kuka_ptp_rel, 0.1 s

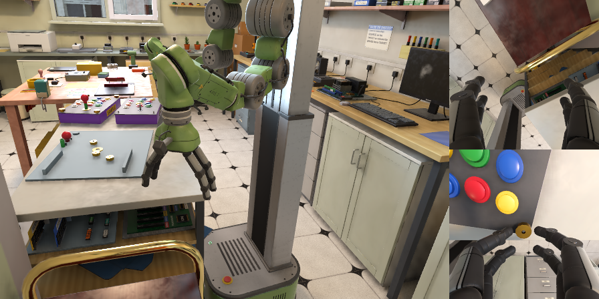R joints 61 8 38 67 101 161 138, 272 -603 72, -14 1 -99, -7 -100 0, 34, tips 18 -26 147, 18 25 147, -18 23 146, -18 -23 146. L joints 38 -12 81 46 117 152 -140, 417 462 139, 0 0 -100, 79 -62 0, 126, tips 18 74 147, 18 -74 147, -18 -74 147, -18 74 147. Torso joints 754. Base. Camera 536 1050 494, -33 -85 -41, -94 34 3

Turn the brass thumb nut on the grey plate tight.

R: PTP_REL {A1 -0.09, A2 -0.68, A3 0.97, A4 0.04, A5 1.23, A6 -1.79, A7 -5.18}
R: GRIP(34.2)
R: SET_middle({middle_x 0.0, middle_y 1.1, middle_z -0.2})
R: SET_ring({ring_x 0.0, ring_y -1.1, ring_z -0.3})
